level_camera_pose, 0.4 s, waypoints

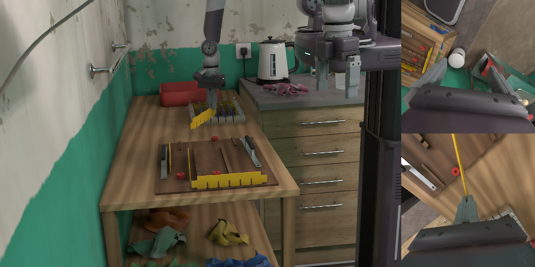R 19 443 1742, 0 100 0, -90 0 43, 2. L 307 254 1094, 0 100 0, 41 0 -91, 94. Base. Camera 571, -2 30 95, 100 6 0
R505611686500600500410500543002 L577563523500600500541500409094 B500500500

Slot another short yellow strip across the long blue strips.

R517611722500600500436500577000 L577563524
